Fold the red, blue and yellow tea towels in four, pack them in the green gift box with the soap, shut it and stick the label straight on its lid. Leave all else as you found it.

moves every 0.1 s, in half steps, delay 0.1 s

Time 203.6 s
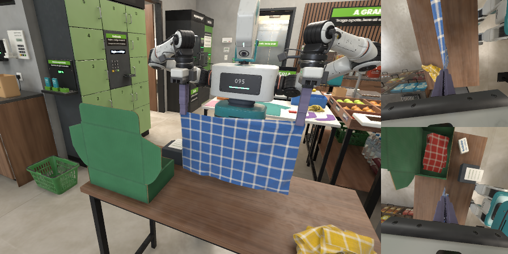C522 R495563444500600501539499592003e461515508 L588557404497600492540509591002e656506443

hold
hold
hold
hold
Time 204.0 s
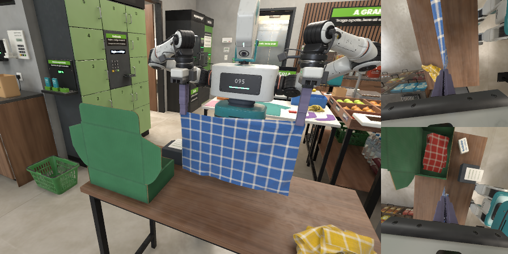C522 R495563444500600501539499592003e461515508 L588557404497600492540509591002e656506443

R509506521498502501490 L514506517502500499500
R521512540 L524512537504500499500
R526512546 L529512546506498498500
R526512546 L527512547505498496500
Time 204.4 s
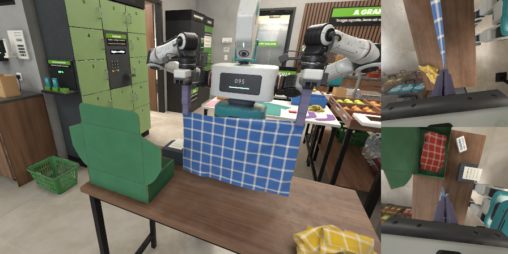C522 R498564449500600499540501592003e459516510 L591559409497600494540507591002e659507443

R526512546 L526512546505500496500
R526512546 L527512545506500495500
R527512545e489496519 L527512545506500495500
R526512546 L525512544506500498500
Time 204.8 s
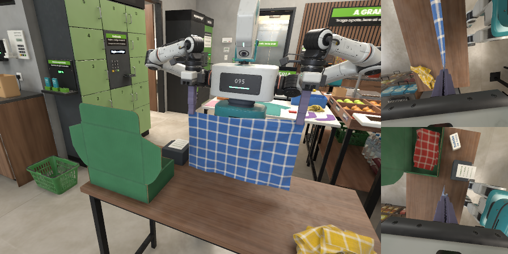C522 R504567460499600499540501592002e456516515 L597562420500600498540502592002e667510446

R520512538 L520512538e524506514
R515512529 L515512529
R513512526 L511512524
R510512525 L511512524
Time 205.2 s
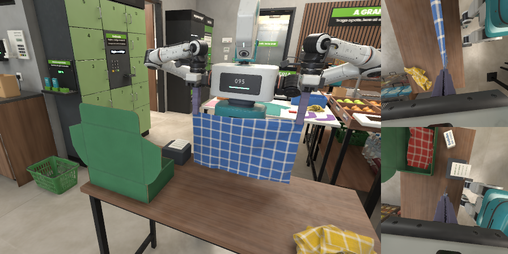C522 R508570467499600500540501592002e454517518 L601565427500600500540501592002e671512449

R510512525 L511510524502500499500
R510512523 L510510523
R503514510 L506514511
R499518498 L500520497
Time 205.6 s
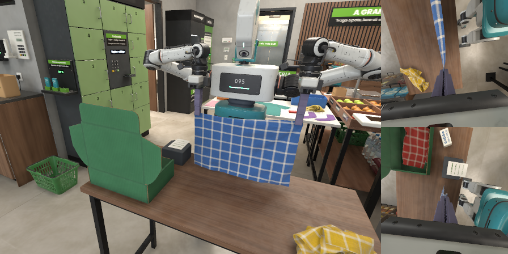C522 R510572471500600500540501592002e453517519 L603567431500600500540500592002e674513450

R497520492 L497522492
R495520491 L497520492
R495520487 L496520488
R492520483502500499500 L494520482502500499500
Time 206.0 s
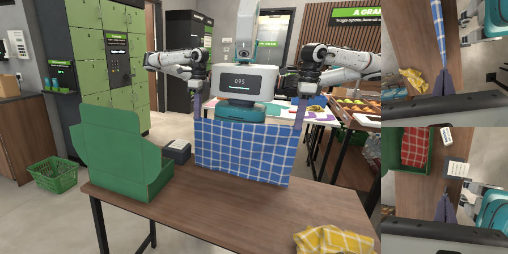C522 R509577469500600500540500592002e453520518 L602572429500600500540500592002e673515449

R491520482 L491520479503500498500
R490520480502500499500 L491520479503500498500
R491520482504500499500 L492520481
R491520479e504502492 L492520481502500499500
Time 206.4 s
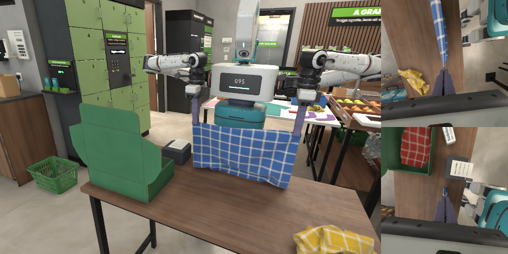C522 R507581466501600502540498592002e453522516 L600576425501600503540497592002e671516447

R490522477e504504492 L492522476
R487522474500500500500 L490524475
R487524474 L489524473500500500500e484498490
R486524473 L489524473
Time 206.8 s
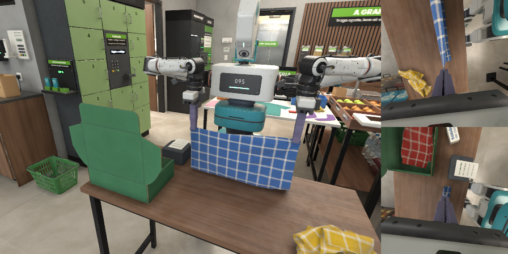C522 R505587460501600504540496592002e454525513 L598582419502600504540496592002e667516443

R486526473 L488524471500500500500
R488524471500500500500 L488524471
R489524473 L489524473
R487524474 L489524473500500500500
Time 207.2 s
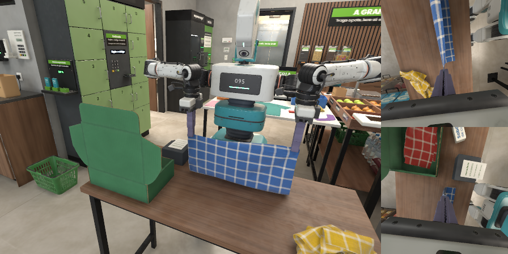C522 R502592454502600504540496592002e455527511 L595586414502600504540495592002e663517441

R486524473500500500500 L488522471
R486524473 L488524471
R488524471 L491524472502500499500
R488524471 L489524473
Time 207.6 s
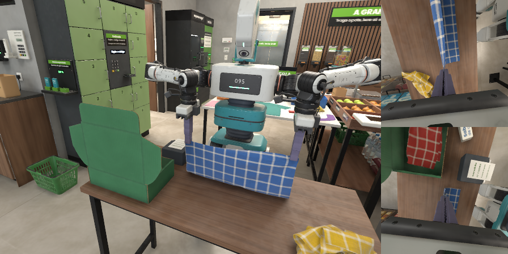C522 R499598447502600504540495592002e457531507 L592592407502600505539494592002e658519437

R487522474 L489522473
R489520476 L490520475497500500500
R487520474498500501500 L490520475496500501500e485502494
R487522474497500502500e508504491 L489522473e485502494
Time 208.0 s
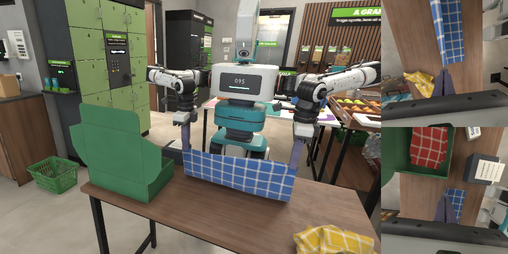C522 R497603441502600504540496592002e458534504 L590597401502600504539495592002e653521435

R489522476 L490522475497500500500
R487520474 L490522475497500500500
R487522474498500501500 L489520473496500501500
R487522474497500502500 L489520473
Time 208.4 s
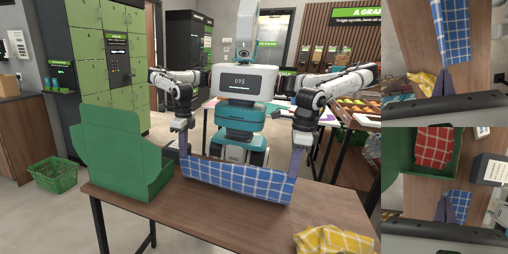C522 R494607436501600503540497592002e460535502 L588602396502600503539497592002e650522433

R489520476 L490520475498500501500
R489520476496500501500 L490522475498500501500
R487522474 L489522473496500501500
R487520477 L490520475
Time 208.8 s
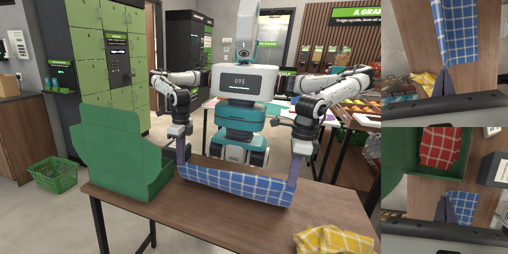C522 R492612430500600500540500592002e463539499 L585607390500600501540499592002e645525431

R493512485 L496510485
L499504496
hold
hold
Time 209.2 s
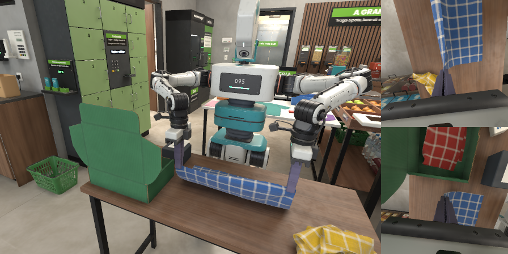C522 R491614428500600500540500592002e464540498 L584609388500600500540500592002e644526430

hold
hold
R498500501
R500500503498500501500 L501500502498500501500
R503502510494500505500 L506500511494500502500
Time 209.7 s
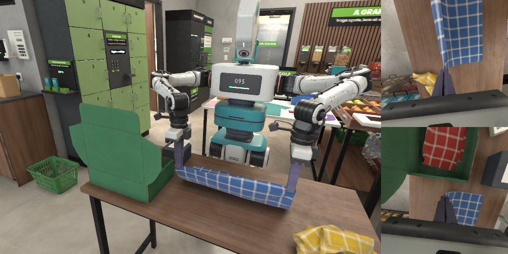C522 R491614428500600500540500592002e463540498 L584609388500600500540500592002e644526430

R510502520489500506500 L509502521490500503500
R513500526488500504500 L511502527488500504500e544488517
R513500526488500504500e477488526 L511502527487500505500e542488518
R513502523489500506500 L510502525487500505500
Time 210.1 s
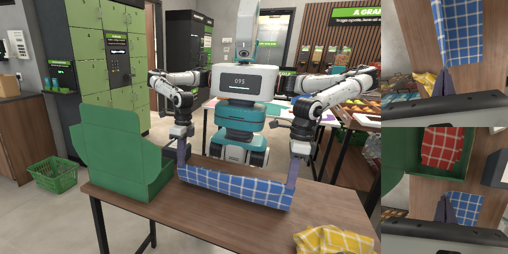C522 R493614433496600492540509591002e459539503 L586609393497600492539509592002e651525433

R513502523489500506500 L510502525489500506500
R514502525488500504500 L508502527489500506500
R513504526487500505500 L508504527488500504500
R510508523489500506500 L508508524488500504500
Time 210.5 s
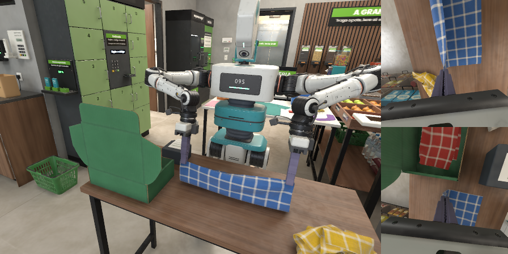C522 R496615438492598482539519590002e455537507 L588610398493598483539519590002e660524436

R509512518491500505500 L510514523489500506500
R509514518488500504500 L510516523489500506500
R508514519488500504500 L510516523489500506500e534526514
R509514521488500504500 L508516524489500506500e534530514
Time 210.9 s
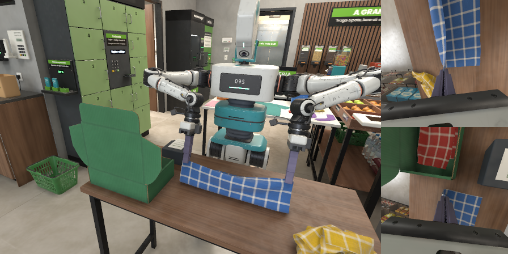C522 R498617442488596473538529588002e453538511 L590612403489596474538529588002e666526440

R509514518489500506500 L510516523488500504500e528530513
R509514518489500506500 L510516523488500504500e530530515
R508514519488500504500 L510516523489500506500e525528516
R508514519488500504500 L510516523489500506500e526528517
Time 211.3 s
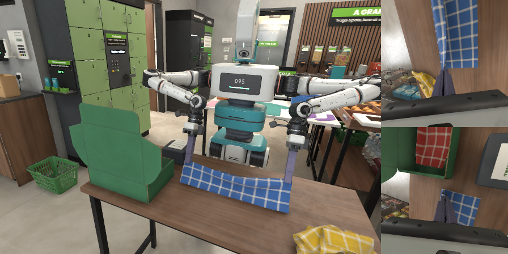C522 R500621447484592464537539584002e451540514 L592616409484592464536539585002e675535444

R508514519489500506500 L509516521488500504500e525528516
R506514518491500505500 L509516521490500503500
R507514515492500503500 L508518519492500503500
R507516515492500503500 L506520518492500503500
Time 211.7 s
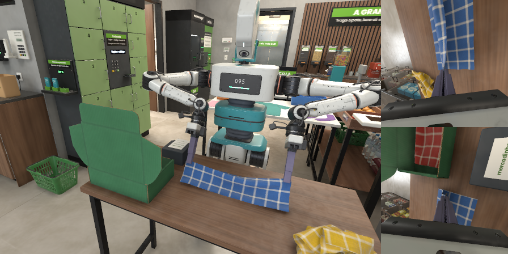C522 R501623451481589458536546581002e451542514 L594620413482589458535546582002e678539446

R507516515492500503500 L508520517492500503500e514526512
R507514515492500503500e503510498 L509520518492500503500
R507514515492500503500e500502497 L509520518492500503500e514522515
R507514515492500503500e505512493 L506518518492500503500e514534517
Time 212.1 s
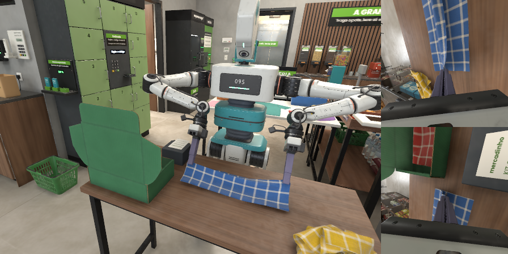C522 R503626454479586453534552578002e451546514 L596624417479586453534552579002e681543449

R507516515494500505500e506524495 L506520518494500502500e518544519
R507514515494500505500e505524496 L506520518492500503500e518544524
R507514515492500503500e503520498 L508520517492500503500e522542528
R505512513494500502500 L507516515495500504500e514532525
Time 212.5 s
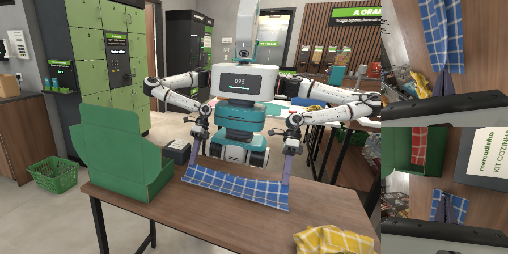C522 R505630458477582448533557575002e452550513 L598629422477582447532557575002e685554455

R503510510 L507514512e506522518
R503510508498500501500 L505514509498500501500e504520515
R503512508 L505516509e505518513
R505510509497500500500 L505516509497500500500e503518510
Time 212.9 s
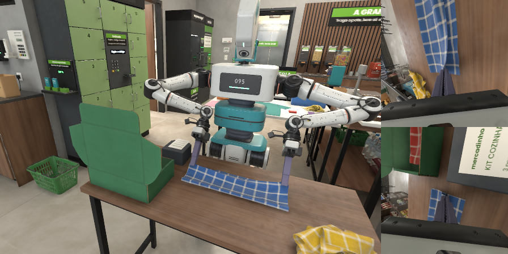C522 R505632460476581446532559574002e452552512 L599631424476581446532559575002e687558458

R505510509 L503514508496500501500e506514511
R502510509498500501500 L503514510e504514512
R503510508497500502500 L505512509e507516515
L502506506
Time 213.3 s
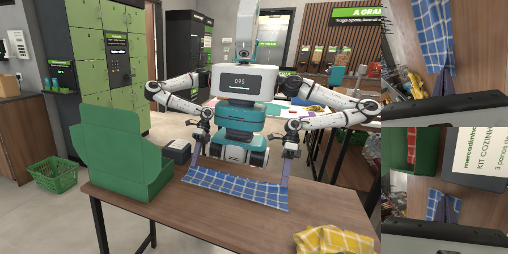C522 R506634462476580445532560573002e453555512 L599635426476580445532560573002e688561460

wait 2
R500500500
hold
R498498501500500500510 L500500500500500500509
R500496503 L500500500503502498500
R501494502502500499522 L501498502505502496520
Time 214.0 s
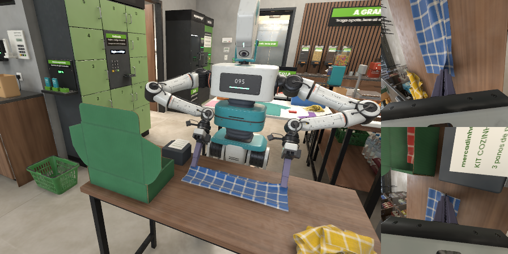C522 R506635462476579444532561573002e453556512 L600635426476580445532560573002e688562461

R501494502 L501496502506502495500
R501496502500500500508 L502496503506502495522
R500496503502500499500 L501496504508502497500
R501496504502500499503 L501496504508502497500
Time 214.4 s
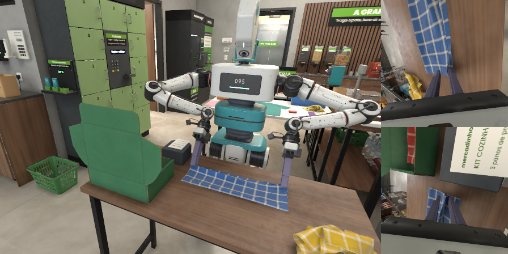C522 R507634463476580445532560573027e453555512 L600634427478583449535556575024e688562460

R501496504502500499500 L502498506506502495500
R506496511508500497500 L505498509512502493500
R510492523518500494500 L508492517520504490500
R513490530523500490500 L511488524524504489503
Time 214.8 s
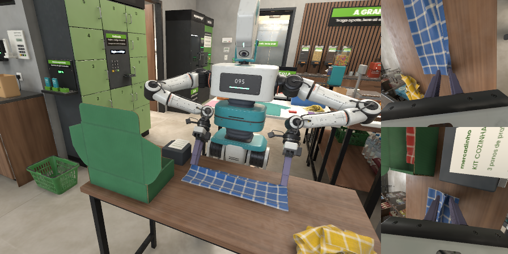C522 R507633464477582448533557575030e452554513 L601634428481587455538549579024e688561459

R516488533524500489500 L512488529526504487500
R514488535525500490500 L512488529525504486500
R514488535525500490500 L512486529525504486500
R511482527524502489504 L503480523523510487504
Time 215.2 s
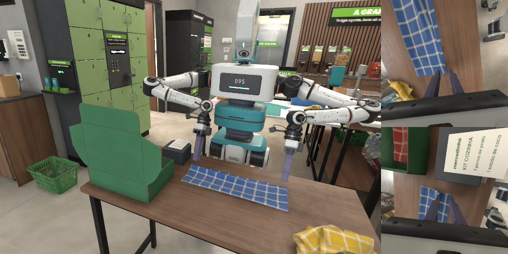C522 R510630471484592463536540584030e451549514 L603631434488596473545530585027e686560457

R508468517521504488500 L484472515517520489500
R506460508520502490507 L472468509515528490504
R505458506519502492500e497462502 L469466509513530490500
R506458508519504492503 L471464508511530491505
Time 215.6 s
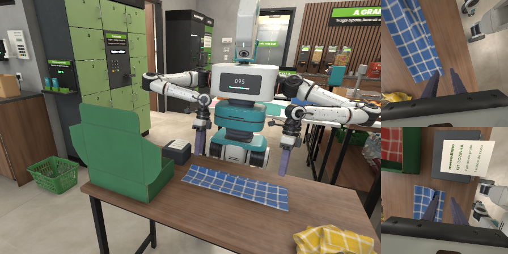C522 R512624475491597480540522589037e449543516 L601625438494599488558513580035e679562451

R506458508520504490500 L471464508513530490500
R502464506517502492500 L467468506509530493500
R498472501 L463476501505530496500
R497480500503500498500 L463482498502530499505
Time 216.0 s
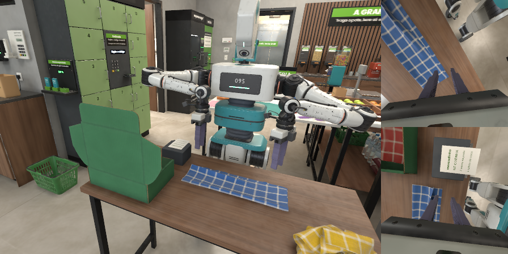C522 R513615477497600493543507590040e449537517 L593617439499600498576502565040e668564442

R496482501502502499500 L463484498500530500500e462490474
R494480499503502500500 L463484498500530500500e463486476
R494480499 L463482498500530500500e463488478
R494482499502502499500 L463484498500532500505e463478478
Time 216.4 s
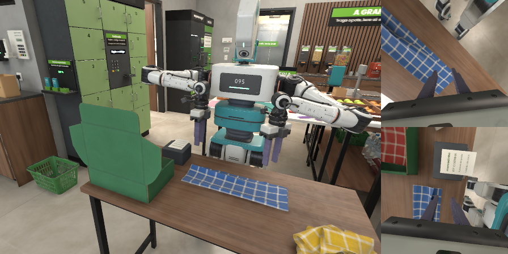C522 R512610477498600496544505590040e449535518 L585613439499600499589501546045e659563436

R494482499502502499500 L463484498500532500500e461472480
R494480499 L462482497500530500500e462474481
R496480498502500499500 L462484497500530500500
R494482499503502498500 L463484498500530500505e459486486
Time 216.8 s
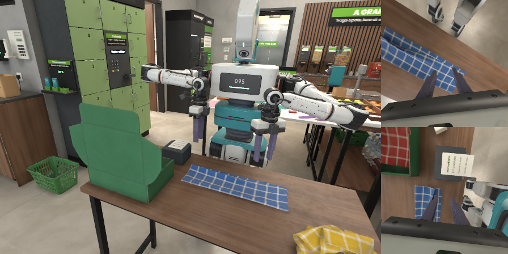C522 R511606477499600497545504589040e449533519 L577609439499600499597501523050e650558432

R494480499 L462484500500530500500e466474486
R496480498503500500500 L462482500500530500500e465472487
R496480498503500500500 L463482498500532500500e464480490
R494482499502502499500 L462484497500532500505e461488492
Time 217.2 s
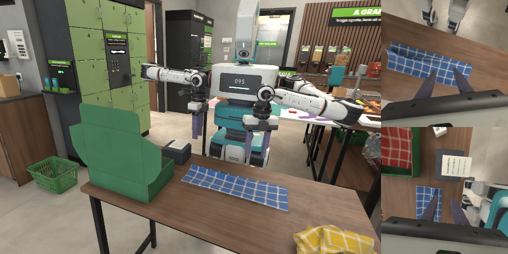C522 R510601476500600499546501589040e449531520 L567605438500600499600500496055e639552428

R494482499502502499500 L462484497500530500500e459486494
R494484499 L472486499500522500500e473484495
L487494500500510500500e490488497
hold
